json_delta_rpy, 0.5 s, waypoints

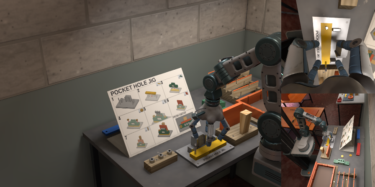R 375 169 85, 6 0 -100, 64 -76 4, 80, tips 0 -49 157, 49 0 157, 0 50 157, -49 0 157. Base. Camera -401 1237 926, 67 -60 -44, -68 -73 -4

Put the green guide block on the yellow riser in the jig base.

{"arm": {"position": {"x": 103.7, "y": -91.2, "z": 44.0}, "rotation": {"roll": -1.3, "pitch": 1.8, "yaw": 31.8}, "grip": 0.49, "thumb": {"thumb_x": 0.0, "thumb_y": 1.0, "thumb_z": 0.0}, "index": {"index_x": -0.7, "index_y": 0.0, "index_z": 0.0}, "middle": {"middle_x": 0.0, "middle_y": -1.0, "middle_z": 0.0}, "ring": {"ring_x": 0.2, "ring_y": 0.0, "ring_z": 0.0}}}
